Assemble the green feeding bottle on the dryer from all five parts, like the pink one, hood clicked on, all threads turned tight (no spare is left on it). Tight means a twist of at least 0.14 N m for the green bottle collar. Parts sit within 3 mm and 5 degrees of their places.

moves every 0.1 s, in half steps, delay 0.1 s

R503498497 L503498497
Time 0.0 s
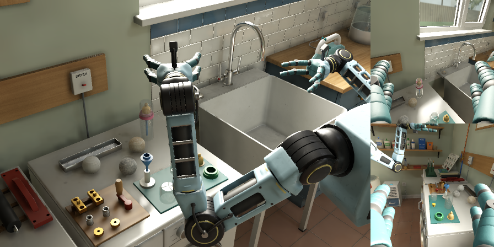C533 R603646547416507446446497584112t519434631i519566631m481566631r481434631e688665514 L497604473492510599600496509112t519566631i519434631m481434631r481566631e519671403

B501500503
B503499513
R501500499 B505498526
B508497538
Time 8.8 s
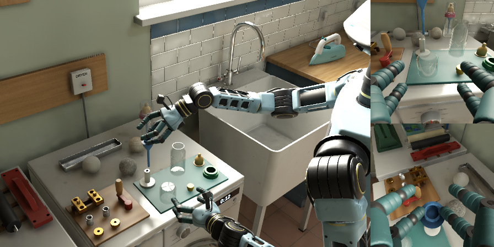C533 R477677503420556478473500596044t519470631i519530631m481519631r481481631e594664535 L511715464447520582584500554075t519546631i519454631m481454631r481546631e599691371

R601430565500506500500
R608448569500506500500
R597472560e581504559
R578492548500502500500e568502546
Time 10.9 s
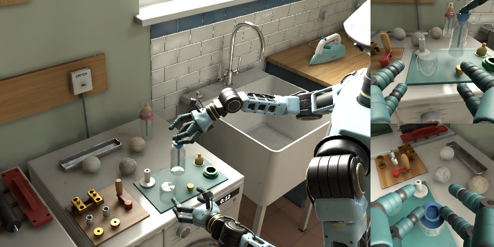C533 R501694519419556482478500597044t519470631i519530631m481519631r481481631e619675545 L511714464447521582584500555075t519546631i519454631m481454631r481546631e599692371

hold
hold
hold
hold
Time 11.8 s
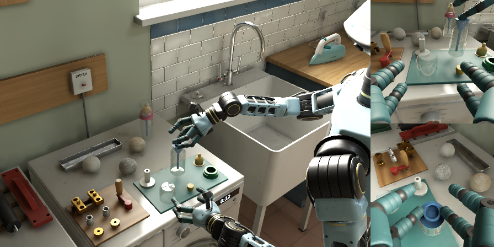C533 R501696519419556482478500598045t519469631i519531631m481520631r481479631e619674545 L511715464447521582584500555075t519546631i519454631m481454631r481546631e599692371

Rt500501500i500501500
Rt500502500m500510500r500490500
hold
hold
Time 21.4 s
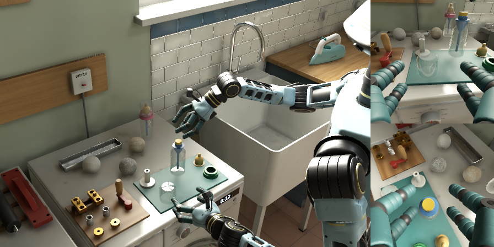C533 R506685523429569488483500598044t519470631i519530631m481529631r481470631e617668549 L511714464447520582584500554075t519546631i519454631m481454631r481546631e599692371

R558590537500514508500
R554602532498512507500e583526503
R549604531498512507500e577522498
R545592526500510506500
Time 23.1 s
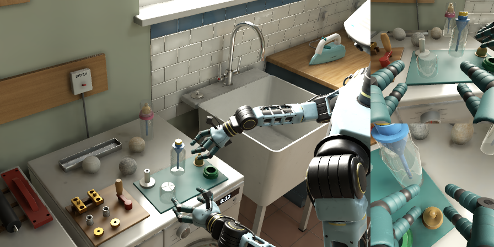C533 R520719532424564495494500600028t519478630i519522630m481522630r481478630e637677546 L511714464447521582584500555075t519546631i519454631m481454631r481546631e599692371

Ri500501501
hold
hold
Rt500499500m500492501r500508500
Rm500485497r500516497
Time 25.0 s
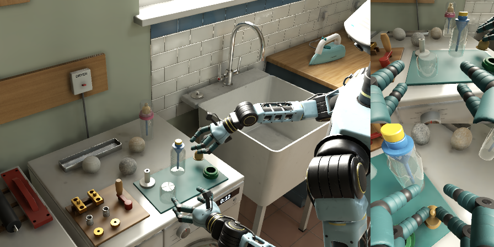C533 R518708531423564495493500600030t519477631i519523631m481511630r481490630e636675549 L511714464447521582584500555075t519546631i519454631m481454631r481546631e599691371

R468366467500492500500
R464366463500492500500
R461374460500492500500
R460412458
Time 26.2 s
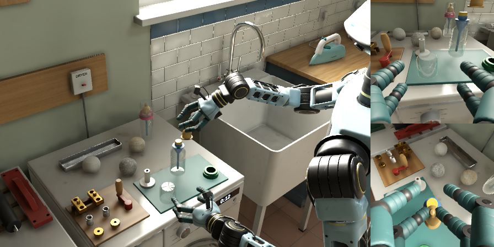C533 R507681520424564489486500599030t519477631i519523631m481511630r481490630e618669548 L511714464447521582584500555075t519546631i519454631m481454631r481546631e599691371

R465500494499500499500
R458504492
R464506492
R479506495
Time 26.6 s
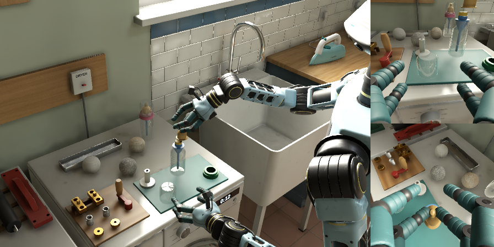C533 R501682519425565489486501599030t519477631i519523631m481511630r481490630e612669546 L511714464447521582584500555075t519546631i519454631m481454631r481546631e599691371

R493508498
R501512499
R503520500
R503524500
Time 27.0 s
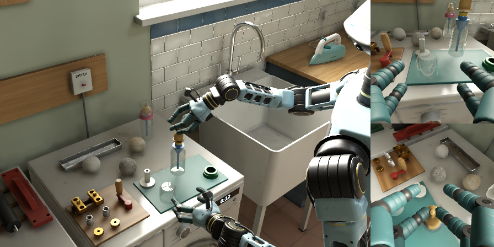C533 R500683519425565489486500599030t519477631i519523631m481511630r481490630e612670545 L511714464447521582584500555075t519546631i519454631m481454631r481546631e599691371

R501524499
R501522499
R501526499
R500528500
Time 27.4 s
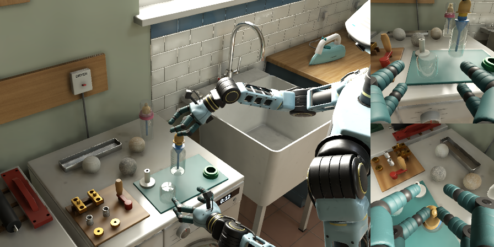C533 R500686519424564489486500599030t519477631i519523631m481512630r481490629e613671545 L512714464447520582584500555075t519546631i519454631m481454631r481546631e599691371

R497522500
hold
hold
hold
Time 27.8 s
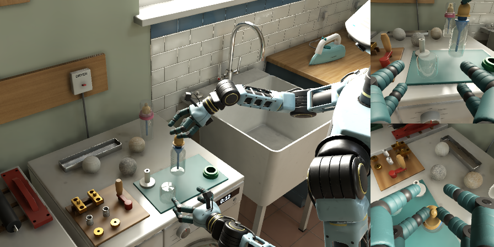C533 R500687519424564489486500599030t519477631i519523631m481511630r481490629e613671544 L511714464447520582584500555075t519546631i519454631m481454631r481546631e599691371

R501514501
hold
R501512501499500499500
hold
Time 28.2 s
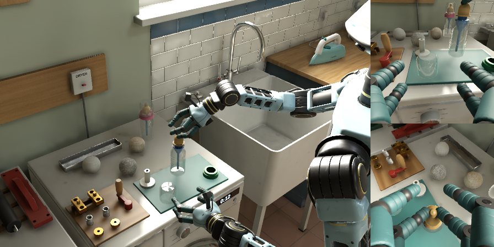C533 R500687519424564489486500599030t519477631i519523631m481512630r481490629e613671544 L511714464447520582584500555075t519546631i519454631m481454631r481546631e599691371

hold
hold
R500502500
R501484499
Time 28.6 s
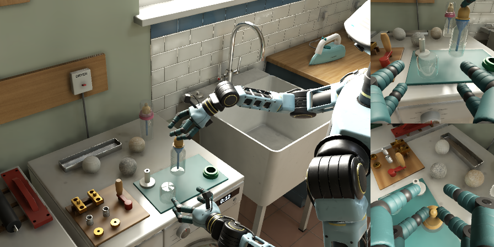C533 R499689519425565489486501599030t519477631i519523631m481512630r481489630e613671544 L511715464447521582584500555075t519546631i519454631m481454631r481546631e599692371

hold
R503488497
hold
hold
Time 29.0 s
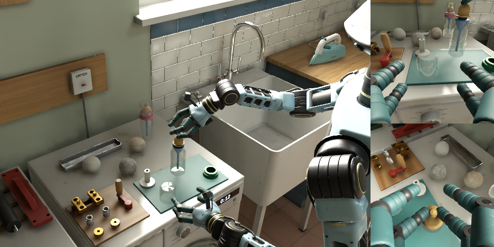C533 R499687519425565489486501599030t519477631i519523631m481512630r481489630e613671544 L511714464447521582584500555075t519546631i519454631m481454631r481546631e599691371

hold
hold
R506498497501500501500
R506498497503498503500
R506502497503490503500
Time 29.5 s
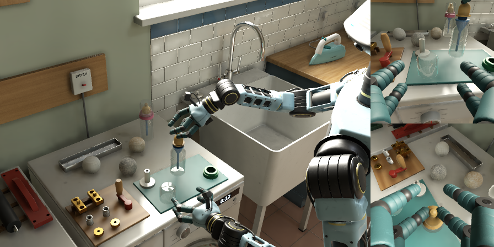C533 R500687519424564489486500599030t519477631i519523631m481512630r481489630e613671545 L511714464447521582584500555075t519546631i519454631m481454631r481546631e599691371

R503508497501480501500
R501512499500482500500
R501512499500488500500
R501510499
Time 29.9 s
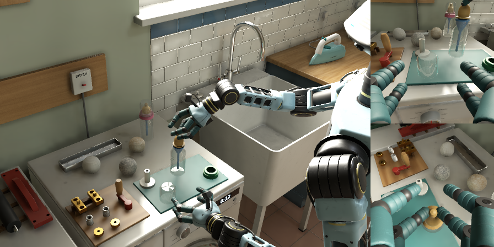C533 R500688518425564483477500597030t519477631i519523631m481512630r481489630e614671545 L511714464447521582584500555075t519546631i519454631m481454631r481546631e599691371

hold
hold
hold
hold
Rm500492497r500508497
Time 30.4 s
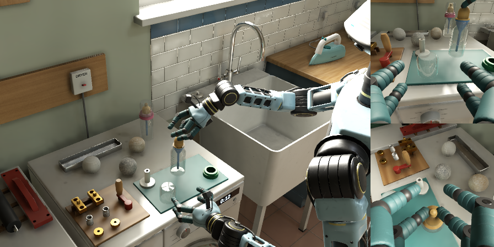C533 R500689518425564482476499597030t519477631i519523631m481513630r481488630e614671545 L511714464447521582584500555075t519546631i519454631m481454631r481546631e599691371

Rm500499500r500499500
Rt500498500i500502500m500502500r500498500
Rt500495500i500505500m500504500r500496500
Rt500489500i500511500m500517500r500483500
Rt500483500i500517500m500530500r500469500
Rt500489500i500512500m500526500r500474500
Rm500514500r500485500
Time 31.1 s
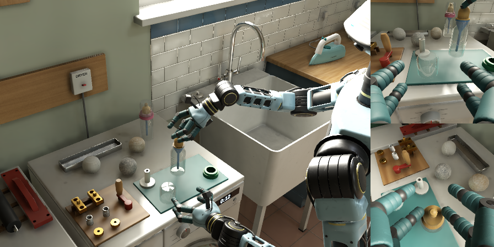C533 R500689518425564482476500597055t519463631i519535631m481532631r481469631e614671545 L511714464447521582584500555075t519546631i519454631m481454631r481546631e599691371

Rr500496500
Rm500499500
Rm500499500
hold
R506490500501498501500
R510474499503496500500e501486513
R518468500507488496500
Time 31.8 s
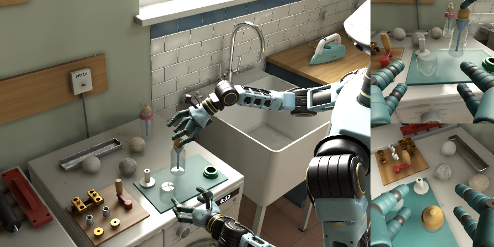C533 R500688518425564482476499597062t519461631i519539631m481540631r481461631e614670546 L511714464447521582584500555075t519546631i519454631m481454631r481546631e599691371

R528476499512478492500
R536492498518468490500
R541504498520462487500
R543510499522460486500
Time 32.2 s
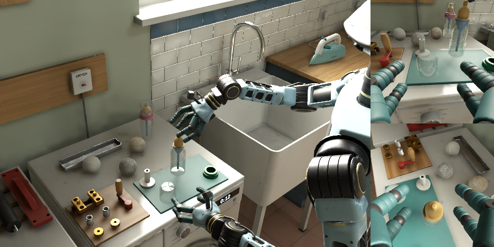C533 R504685518430568478464494593062t519461631i519539631m481540631r481461631e615666550 L511714464447520582584500555075t519546631i519454631m481454631r481546631e599691371

R545514499522460486500
R545516499522460486500
R544518498523460487500
R543518499523458487500
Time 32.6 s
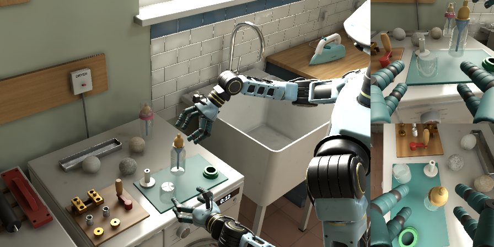C533 R512688518441576473444486581062t519461631i519539631m481540631r481461631e616663552 L511714464447521582584500555075t519546631i519454631m481454631r481546631e599691371

R541520498522458486500
R538522498522460486500
R536526498522460486500
R533528497523460484500
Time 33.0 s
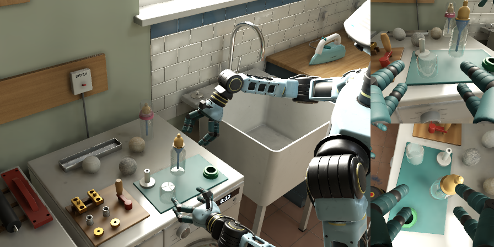C533 R518692518454584471426481564062t519461631i519539631m481540631r481461631e616661553 L511714464447521582584500555075t519546631i519454631m481454631r481546631e599691371

R531530496523460484500
R530532497522460486500
R527536497522460486500
R524536497523460487500
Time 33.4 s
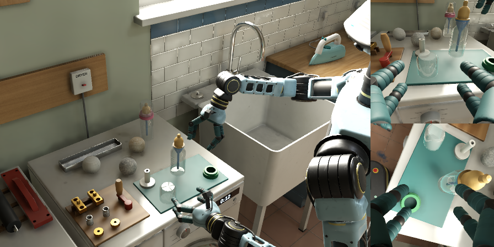C533 R523697518467591473412481543062t519461631i519539631m481540631r481461631e614660553 L511714464447521582584500555075t519546631i519454631m481454631r481546631e599691371

R521538497523460487500
R519542497523460487500
R517542498522460486500
R519544497522460486500
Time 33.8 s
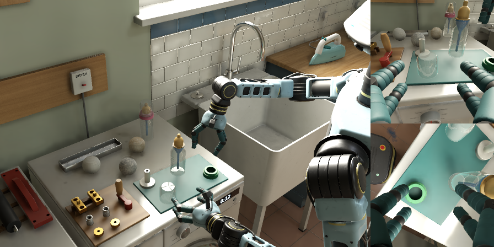C533 R527704518480596479403484519062t519461631i519539631m481540631r481461631e610660552 L511714464447521582584500555075t519546631i519454631m481454631r481546631e599691371

R519544497523460487500
R519544497523460487500
R517544495523460487500
R516544497523462487500
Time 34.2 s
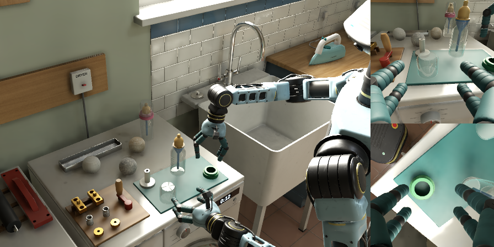C533 R530711517491599488401490495062t519461631i519539631m481540631r481461631e607660549 L511714464447521582584500555075t519546631i519454631m481454631r481546631e599691371

R516542497522464488500
R514534498518470490500e479494489
hold
hold
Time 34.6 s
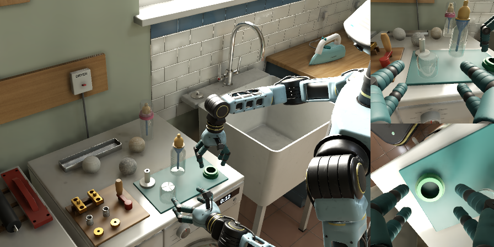C533 R532718517499600499403499475062t519461631i519539631m481540631r481461631e603659547 L511714464447521582584500555075t519546631i519454631m481454631r481546631e599691371

hold
hold
R501514499
R501530499
